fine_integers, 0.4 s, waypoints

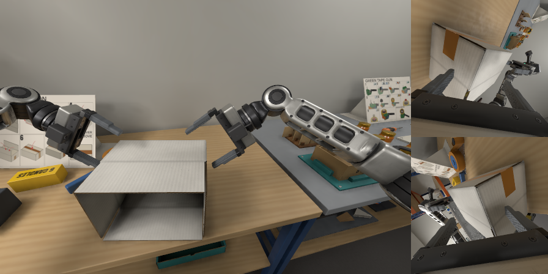R 458 2 201, -9 82 -57, -13 -58 -81, 110. L 457 257 199, -9 -82 -57, 13 -58 81, 110. Base. Camera 130 -1 423, 86 -1 -50, -1 -100 0
45792,169,20064,-21776,885,1780,11000,45675,25726,19900,21805,945,-1718,10996,0,0,0

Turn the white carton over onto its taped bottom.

44371,-23,21887,-21811,-728,-1353,11000,44241,25917,21747,21810,-669,1418,10996,-56,1,0
